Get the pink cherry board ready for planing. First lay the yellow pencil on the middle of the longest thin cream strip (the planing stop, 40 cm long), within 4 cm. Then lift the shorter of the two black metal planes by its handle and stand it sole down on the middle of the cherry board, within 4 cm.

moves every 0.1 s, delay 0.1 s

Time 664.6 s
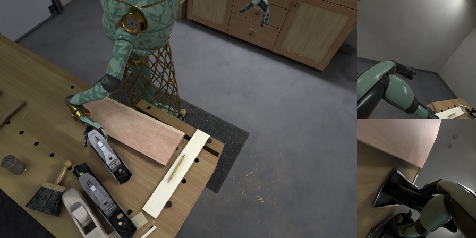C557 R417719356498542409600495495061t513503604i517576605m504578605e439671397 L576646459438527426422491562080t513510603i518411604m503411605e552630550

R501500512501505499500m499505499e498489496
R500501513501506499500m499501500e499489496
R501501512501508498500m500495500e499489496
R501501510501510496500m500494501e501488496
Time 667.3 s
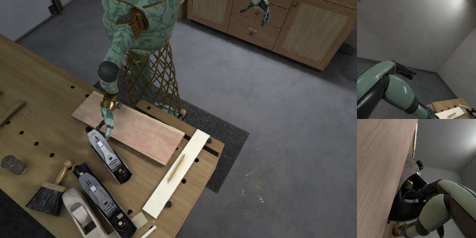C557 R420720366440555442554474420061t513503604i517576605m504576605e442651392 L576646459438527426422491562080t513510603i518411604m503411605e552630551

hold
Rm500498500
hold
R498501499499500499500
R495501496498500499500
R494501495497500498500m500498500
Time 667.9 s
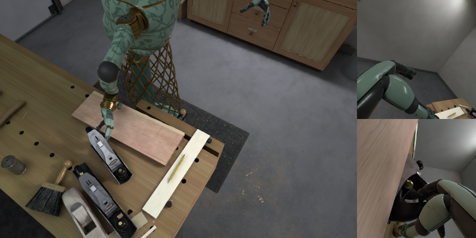C557 R420720366441555442554473420060t513503604i517576605m503576605e441652392 L576646459438527426422491562080t513510603i518411604m503411605e552630551

R494501495497500498500m500498500
R496500497498501499500
R498500499
Rm500501500
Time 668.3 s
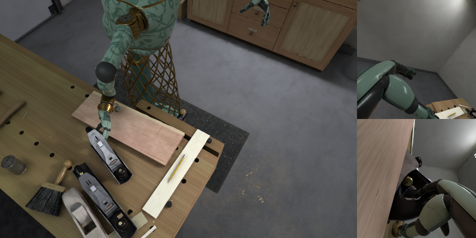C557 R418720363441555440552469420060t513503604i517576605m503574605e440652392 L576645459438527426422491562080t513510603i518411604m503411605e552630551

hold
hold
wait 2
R501501501
hold
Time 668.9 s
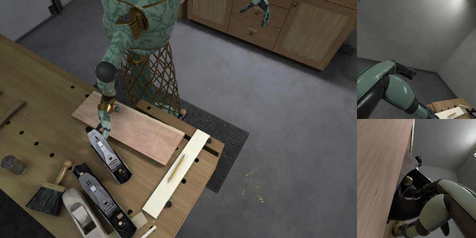C557 R418720363441555440552469420060t513503604i517576605m503575605e440652392 L576646459438527426422491562080t513510603i518411604m503411605e552630551

hold
hold
R500501502498499498500t500506500i500495500m500495500
R500501502496500497500
R499501502496500497500i500495500m500495500
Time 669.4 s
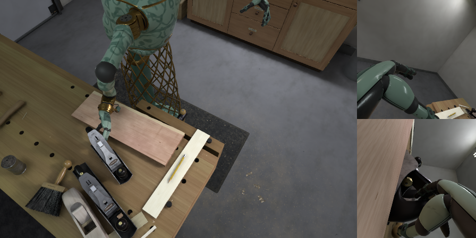C557 R418720363442554439552467421056t513505604i517574605m503574605e438653393 L576646459438527426422491562080t513510603i518411604m503411605e552630551

R499501502497500498500t500505500i500495500m500501500
R499500502498500499500t500505500i500495500m500501500
R499500502i500495500
Rt500504500i500495500
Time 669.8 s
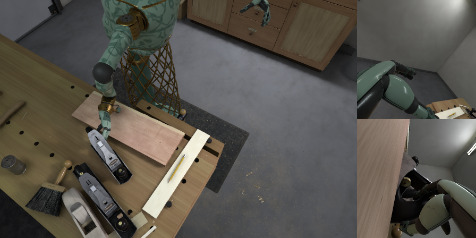C557 R418720363444553437551463423047t513511604i517568605m503574605e437654393 L576646459438527426422491562080t513510603i518411604m503411605e552630551

Rt500504500i500495500
Ri501500500
Rt499500500i500501500
Rt501513498i500491499m500495499
Rt502527493i499481496m500490499
Rt504537486i499474492m500485497
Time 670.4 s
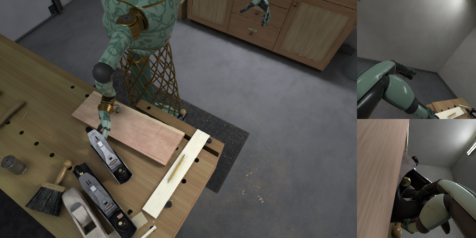C557 R418720363444554437551463423040t513516604i518564605m503574605e437654393 L576646459438527426422491562080t513510603i518411604m503411605e552630551

Rt504534486
Rt506535485i499474491m500484496
hold
Rt507534486
hold
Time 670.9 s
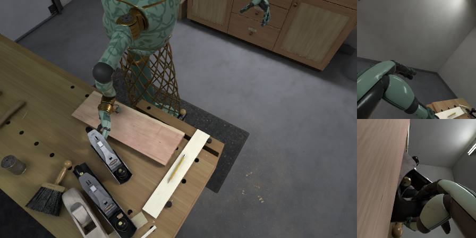C557 R418720363443554438551464422035t510520604i519562605m503572605e437654393 L576645459438527426422491562080t513510603i518411604m503411605e552630551

hold
hold
R500495501e498495501 L499496502e501496498
R500487501e498487501 L499488502e501487498
R500478502t509534485e501480500 L500480502e501480498
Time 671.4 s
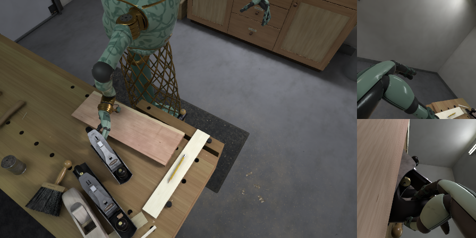C557 R418719363443554438551464422034t509519604i520561605m504571605e437651393 L576643459438527426422490562080t513510603i518411604m503411605e552627551

R500471504e503476499 L500476505e501477497
R501467505e506474498 L501476507e500477497
R502471505t513535485e504477499 L500480506e501478496
R502481504496500498500t517536485i496478492m498485497e496484501 L500486504e503481495
